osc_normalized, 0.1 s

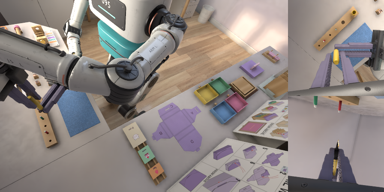R 520 79 144, 85 53 5, -53 85 1, 11. L 526 84 214, -1 1 -100, -75 -66 1, 22. Base. Camera 482 453 661, -47 -26 -84, -68 71 16

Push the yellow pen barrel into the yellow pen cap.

[0.000, 0.000, 0.000, 0.000, 0.000, 0.000, 0.98, 0.000, 0.000, 0.000, 0.009, -0.011, 0.264, 0.55, 0.000, 0.000, 0.000]
